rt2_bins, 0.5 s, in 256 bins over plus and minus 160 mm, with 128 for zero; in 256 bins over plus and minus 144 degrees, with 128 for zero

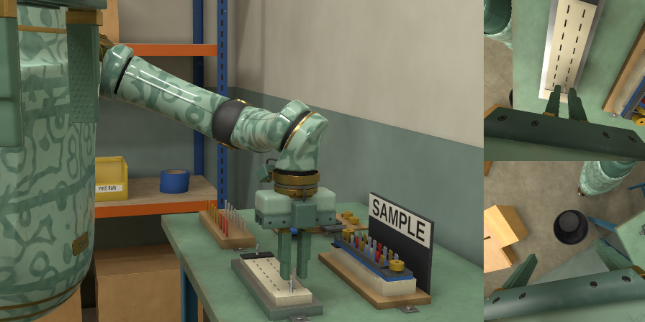R 341 -483 337, 0 0 -100, 0 100 0, 110. L 483 4 55, 0 0 -100, 92 40 -1, 15. Base. Camera 528 -878 384, -14 97 -18, 99 14 1

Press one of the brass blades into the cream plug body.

0 128 128 128 128 128 128 0 111 160 152 128 128 128 219 128 128 128
